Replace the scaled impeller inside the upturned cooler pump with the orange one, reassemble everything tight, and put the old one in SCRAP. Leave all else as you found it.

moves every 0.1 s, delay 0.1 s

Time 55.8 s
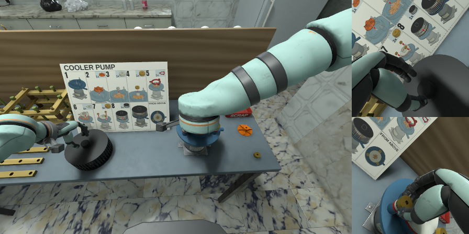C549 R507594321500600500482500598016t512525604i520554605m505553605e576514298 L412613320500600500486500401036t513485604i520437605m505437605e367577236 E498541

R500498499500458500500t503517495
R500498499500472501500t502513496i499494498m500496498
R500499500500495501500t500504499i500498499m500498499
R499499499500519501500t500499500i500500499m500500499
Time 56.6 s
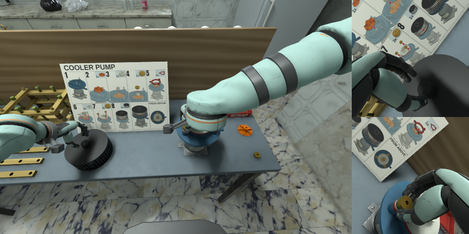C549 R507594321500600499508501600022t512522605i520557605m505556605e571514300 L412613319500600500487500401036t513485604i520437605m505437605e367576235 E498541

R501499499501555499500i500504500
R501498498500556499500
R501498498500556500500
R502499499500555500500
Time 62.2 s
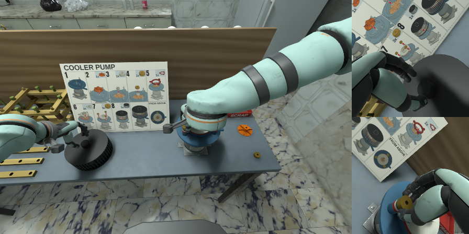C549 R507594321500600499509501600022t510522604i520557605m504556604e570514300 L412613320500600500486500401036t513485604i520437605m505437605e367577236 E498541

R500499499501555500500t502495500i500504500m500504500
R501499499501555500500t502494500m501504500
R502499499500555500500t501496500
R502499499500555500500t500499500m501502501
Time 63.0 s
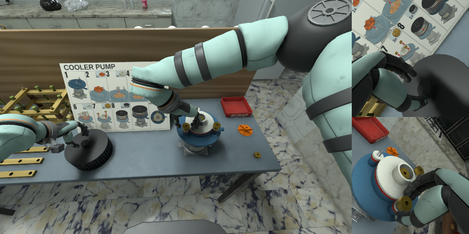C549 R507594321500600500598500480031t513517604i520561605m505561605e548523305 L413613319500600500487500401036t513485604i520437605m505437605e367576235 E498541

R501499499500553500500e510529509
R501499499500553500500
R502499499500553501500
R502499499500554501500
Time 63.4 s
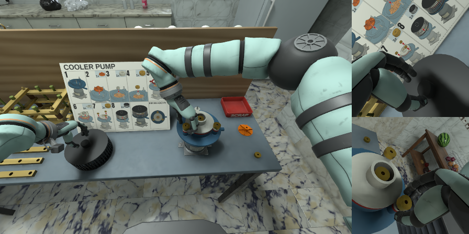C549 R507593320500600500552500414031t513517604i520561605m505561605e556536308 L413613319500600500486500401036t513485604i520437605m505437605e367576235 E498541

R502500499500554500500
R502500498500553500500
R501499498500554500500
R501499499500554500500e538542488
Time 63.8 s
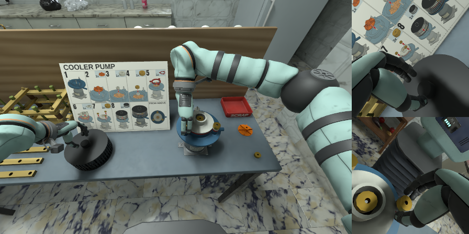C549 R507594320500600500472500404031t513517604i520561605m505561605e573553307 L412613319500600500486500401036t513485604i520437605m505437605e367576235 E498541

R501499499500554500500
R502499499500554500500t500502500i500498500m500497500
R501499499500554501500t500505500i500496500m500495500
R501498499500554501500e525528481
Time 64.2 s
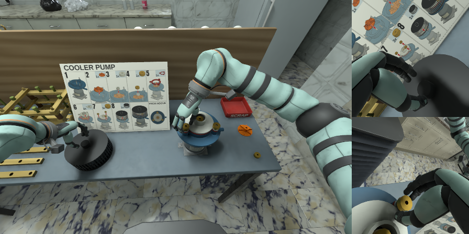C549 R507594321500600501410501456027t513519604i520559605m505559605e588569300 L412613319500600500486500401036t513485604i520437605m505437605e367576235 E498541

R501498498499554500500t500504500i500496500m500495500
R500499498499552500500t500504500i500496500m500496500
R500499499500543501500i500496500
R500498499500529501500t500504499i500499500m500498499
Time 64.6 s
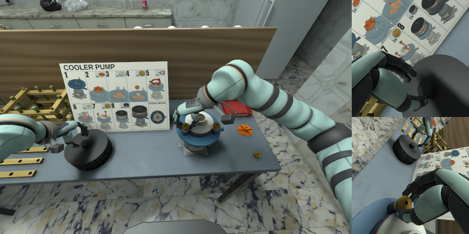C549 R507594321500600500405500530020t512523604i520555605m505555606e594576294 L412613319500600500486500401036t513485604i520437605m505437605e367576235 E498541

R500499499500505501500t502514496i499495498m500494497
R501499499500481500500t504523491i498490496m500490495
R501499499500463499500i498491497
R500499498500451499500t502518494i499492498m500492497
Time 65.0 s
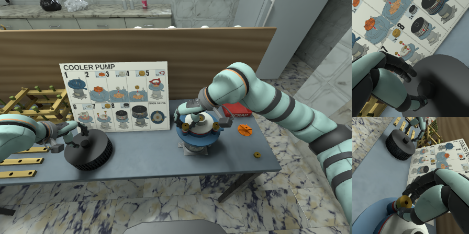C549 R507594321501600501400501510016t513525604i520555605m505553604e593574295 L412613319500600500486500401036t513485604i520437605m505437605e367576235 E498541

R500498498499447500500t502520493i499490497m500491497
R500498498500446500500t502522491i498488496m500490496
R500498498500445500500e469474519
R501498498500445500500t503525490i498487496m499488495
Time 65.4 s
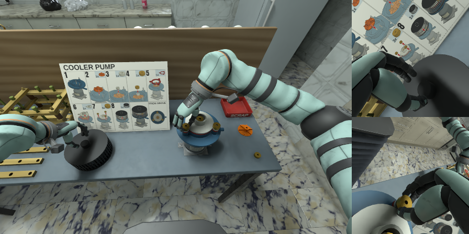C549 R507594321500600500433500426016t512525604i519555605m506553604e584564302 L412613319500600500487500401036t513485604i520437605m505437605e367576235 E498541

R501498498500445500500
R501498498501446500500
R501498498501446500500
R501498498501446500500t503524491i498488496m500490496
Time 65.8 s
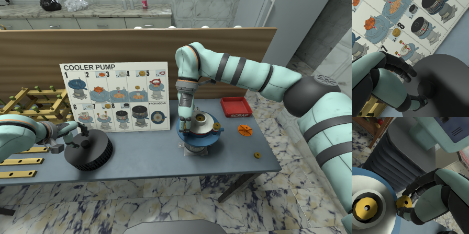C549 R507594320500600500499500400016t513525604i520554605m505552604e567547308 L412613319500600500487500401036t513485604i520437605m505437605e367576235 E498541

R501498499501446500500t503522492i498489497m500491497
R502498499501445500500t502521492m500492497
R502498499501445500500t502520493i498489497
R502498499501446500500t501518494i499490497m500492497
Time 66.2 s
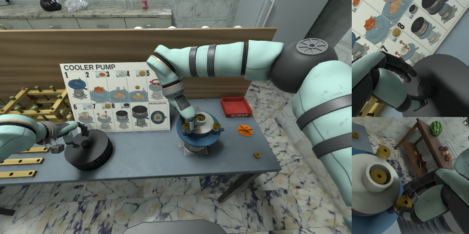C549 R507594321500600500573500432016t513525604i520555605m505553605e552531307 L413613319500600500486500401036t513485604i520437605m505437605e368576235 E498541

R502498499500445500500t501516495m500493497e485475492
R501498500500446500500t501516495i499491497m500494497
R501498500501446500500t501515496i499492498m500494498
R501498500501446500500t501514496
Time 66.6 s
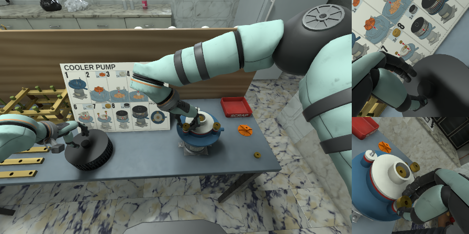C549 R507594321500600500600500509017t512524604i520554605m505553605e549520304 L413613320500600500486500401036t513485604i520437605m505437605e367576236 E498541

R501498500500447500500t502515495e514485495
R501498500500447500500
R501498500500446500500t502513496i498493498m500495498
R501498499500446500500i498494498
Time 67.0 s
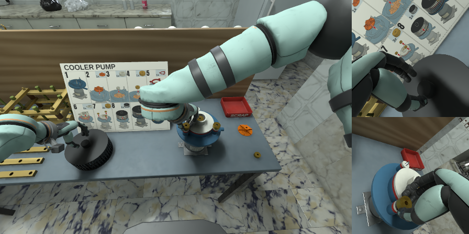C549 R507593321501600501551499586017t511524604i520554605m505553605e557513301 L412613320500600500486500401036t513485604i520437605m505437605e367576236 E498541

R501498499499447501500t503513496e544501496
R501498499499447501500t503514496i499493498
R501498499500447501500t503516495i499492497m500493497
R500498499500449500500t503518494i499491497
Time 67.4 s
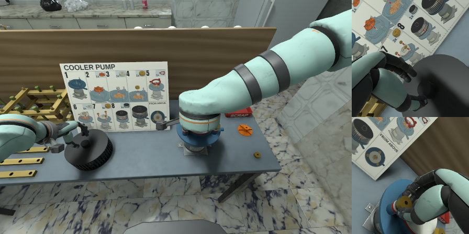C549 R507593321500600500481500598017t512524604i520554605m505553605e578514298 L412613319500600500486500401036t513485604i520437605m505437605e367576235 E498541

R500499499500458500500
R501498499500470501500t503519493i498490497m500492497
R500497500500484501500t504520493
R500497499
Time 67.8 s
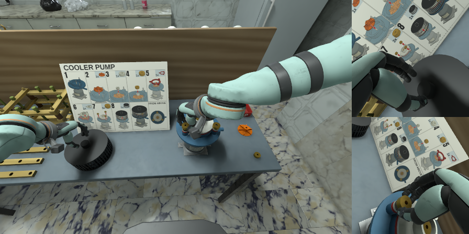C549 R507593321500600501438500579016t512525604i520555605m505553605e588517295 L412613319500600500486500401036t513485604i520437605m505437605e367576235 E498541

Rt503517495i499491497m500493497
Rt502514496i499492498m500494498
Rt502513496i499493498m501495498
Rt502512496m501496498
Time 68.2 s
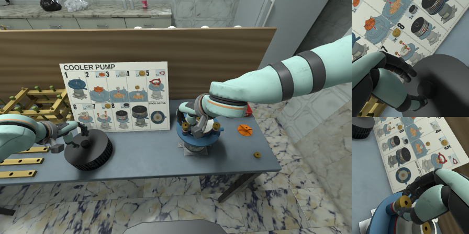C549 R507593321500600501438500579017t512525604i520555605m505553605e589517294 L412613319500600500486500401036t513485604i520437605m505437605e367576235 E498541

Rt502511497
R500495499t502512497m500495498
R501490499500502500500
R503484499500509500500
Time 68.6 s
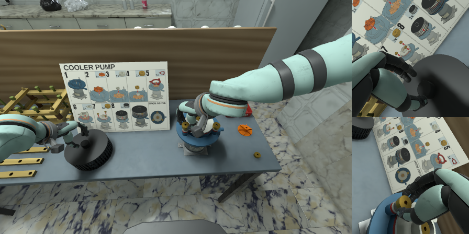C549 R507591321500600500439500579017t513524604i520555605m506553605e589516294 L412613319500600500486500401036t513485604i520437605m505437605e367576235 E498541

R507481498500518500500t502513496
R521482497500531500500
R535485496500542500500t502514496
R545490495500547500500t502515495i499492497m499494498e501483488
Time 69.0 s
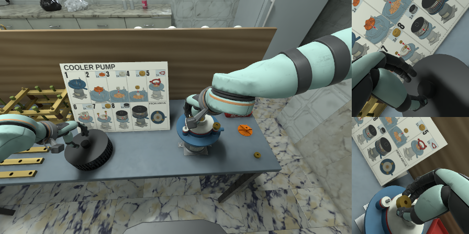C549 R518583320499600500488500599017t513525604i520555605m506553605e589510290 L412613319500600500486500401036t513485604i520437605m505437605e367576235 E498541

R549496495500549500500t502517494i499490497m499493497
R550502496500550499500t502518494m500492497
R549506496500550499500
R547513495500549499500
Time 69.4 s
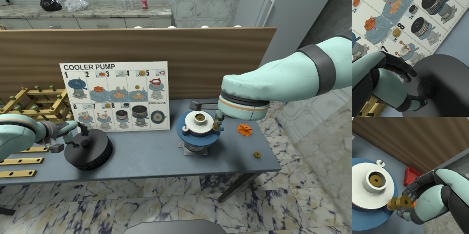C549 R537584318499600500552500585016t513525604i521555605m506553605e590506287 L412613319500600500486500401036t513485604i520437605m505437605e367576236 E498541

R545519495499549499500
R541526496499550499500
R537532496500550499500
R531538496500549499500
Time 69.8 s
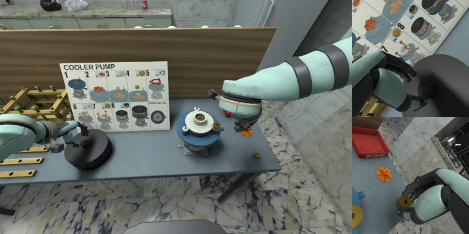C549 R556598317499600500599501517016t513525604i521555605m506553605e592514291 L412613319500600500486500401036t513485604i520437605m505437605e367576235 E498541

R526541497500549499500
R522543497500549500500
R520544497500549500500
R519543497500548500500
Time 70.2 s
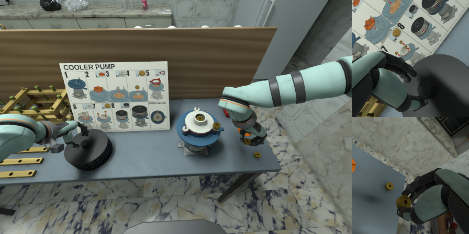C549 R564615316500600500588500452016t513525604i521555605m506553605e596533296 L412613319500600500486500401036t513485604i520437605m505437605e367576235 E498541

R518541498500546500500
R513534498501538500500
R507526498501528500500
R502518499501515500500
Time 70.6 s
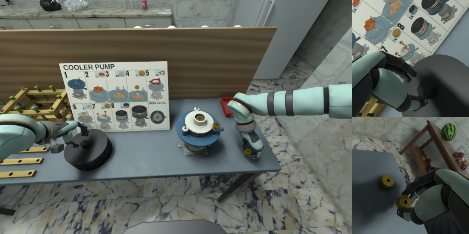C549 R570631315500600500546500411016t513525604i521555605m506553605e601548295 L412613319500600500486500401036t513485604i520437605m505437605e367576235 E498541

R500511499t502513496i498492498m499494498
R500505499t501505499i499497499m500498499
Rt500499500i500501500m500501500
Rt500499500
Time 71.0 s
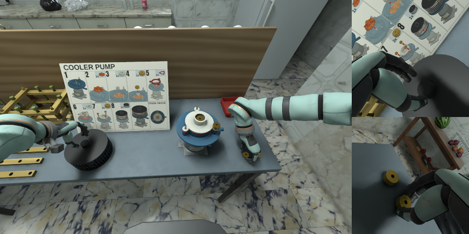C549 R570635315501600500543500410018t513524604i520556605m506554605e601551295 L412613319500600500486500401036t513485604i520437605m505437605e367576235 E498541

Rt500499500i500502500m500502500
R500499499t500498500i500502500m500502500
Rt500494500i500506500m500507500
Rt500493500m500507500
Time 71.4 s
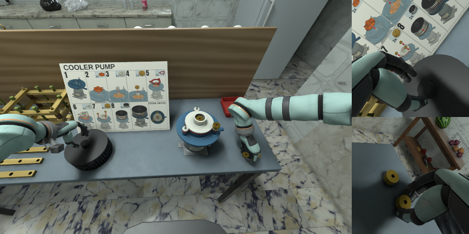C549 R570635315500600500543500410024t513521604i521559605m506557605e601551295 L412613319500600500486500401036t513485604i520437605m505437605e367576235 E498541

Rt500495500
hold
R501495499500501500500
R500485499500505500500i499500500
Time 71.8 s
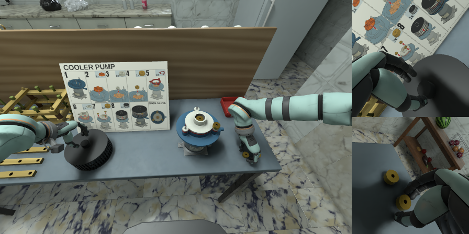C549 R570634315500600500542500409034t512516604i521563605m506562605e601550295 L412613319500600500486500401036t513485604i520437605m505437605e367576235 E498541

R495473500500514501500
R485461501500530501500
R476454503500543500500
R470452505499550500500
